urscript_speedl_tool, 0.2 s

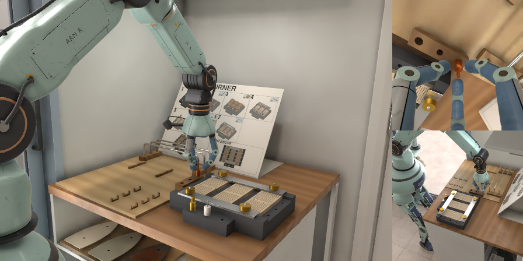R 11 342 998, 0 100 0, 58 0 81, 25, tips 0 -20 146, 18 10 147, -18 10 146. Base. Camera 405, 0 24 97, 100 -2 0

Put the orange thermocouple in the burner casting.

speedl(in_tool([0.000, 0.001, 0.054, 0.00, 0.00, 0.00]), a=5)
rq_move(210)
set_thumb([0.000, 0.000, 0.000])
set_index([0.000, 0.000, 0.000])
set_middle([0.000, 0.000, 0.000])
set_base([0.000, 0.000, 0.00])
